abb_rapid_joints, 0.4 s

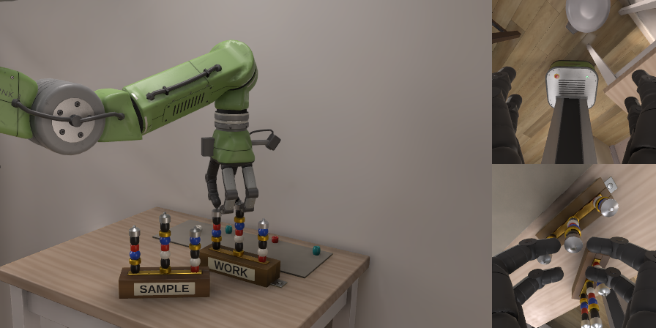R joints 60 -31 90 49 128 137 -122, 270 -526 943, 0 0 -100, -98 -18 0, 26, tips 19 -21 131, 18 21 131, -18 20 131, -18 -20 130. L joints -29 -12 82 43 119 149 -123, 459 -10 987, 0 0 -100, 0 -100 0, 126, tips 18 74 147, 18 -74 147, -18 -74 147, -18 74 147. Torso joints 752. Base. Camera -658 -377 1253, 96 -18 -23, -18 -98 3
T_ROB_R: MoveAbsJ [59.9,-31.1,89.7,49.0,127.8,137.3,-122.5], vmax, fine, tool0;
T_ROB_R: g_MoveTo 25.6;
T_ROB_R: Set_thumb [18.6,-20.6,130.7];
T_ROB_R: Set_index [18.4,21.0,130.9];
T_ROB_R: Set_middle [-18.4,20.3,130.6];
T_ROB_R: Set_ring [-18.4,-20.2,130.3];
T_ROB_L: MoveAbsJ [-28.6,-11.8,82.4,42.6,118.8,149.2,-122.5], vmax, fine, tool0;
T_ROB_L: g_MoveTo 126.1;
T_ROB_L: Set_thumb [18.4,74.0,146.6];
T_ROB_L: Set_index [18.4,-74.1,146.5];
T_ROB_L: Set_middle [-18.4,-74.1,146.5];
T_ROB_L: Set_ring [-18.4,74.1,146.5];
Set_torso [752.3];
Set_base [0.0,0.0,0.0];

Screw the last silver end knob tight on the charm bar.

T_ROB_R: MoveAbsJ [59.9,-31.1,89.6,49.0,127.8,137.3,-122.3], vmax, fine, tool0;
T_ROB_R: g_MoveTo 14.5;
T_ROB_R: Set_thumb [18.6,-14.7,130.7];
T_ROB_R: Set_index [18.4,16.0,130.9];
T_ROB_R: Set_middle [-18.4,15.3,130.6];
T_ROB_R: Set_ring [-18.4,-15.2,130.3];
Set_base [0.1,0.0,0.0];
